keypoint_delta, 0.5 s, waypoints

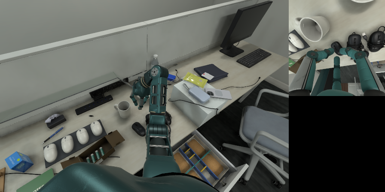R -29 572 427, -13 98 -16, 92 6 -39, 19, tips 0 -18 153, 15 9 153, -16 9 153. Base. Head 41 49. Camera 1471, 0 76 65, 100 0 0

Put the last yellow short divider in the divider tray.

R323501504547503463561488487i500500500m500500500 B500500500
